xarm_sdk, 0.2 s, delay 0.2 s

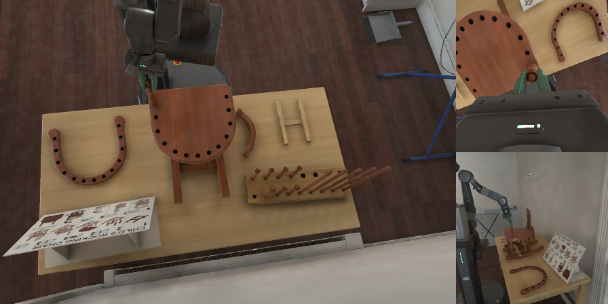R -12 -400 375, -1 -25 -97, -100 5 0, 21. Base. Camera 231 -891 1303, 3 32 -95, 99 12 7
arm.set_servo_cartesian([-12.0, -400.4, 374.5, -179.8, -14.5, -92.7])
arm.set_gripper_position(165)
base.move(0.0, 0.0, 0.0)

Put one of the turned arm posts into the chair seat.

arm.set_servo_cartesian([-11.5, -400.0, 369.1, -179.3, -14.5, -92.8])
arm.set_gripper_position(0)
